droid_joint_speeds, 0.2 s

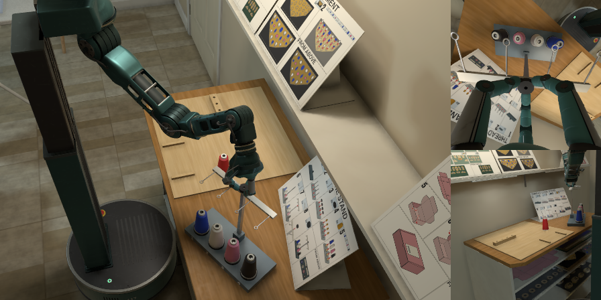R joints 49 51 77 -22 -94 -152, 425 -459 324, 1 0 -100, -9 100 0, 24, tips 0 -20 152, 18 10 152, -18 11 152. Torso joints 770. Base. Camera 90 -1262 1440, 21 64 -74, 96 -28 4

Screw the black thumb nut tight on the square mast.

[-0.15, 0.36, -0.82, -0.97, -0.52, 1.67, 0.94, 0.000, 0.011, -0.006, -0.005, -0.002, -0.005, 0.008, -0.004, -0.003, 0.000, 0.000, 0.000, 0.00]
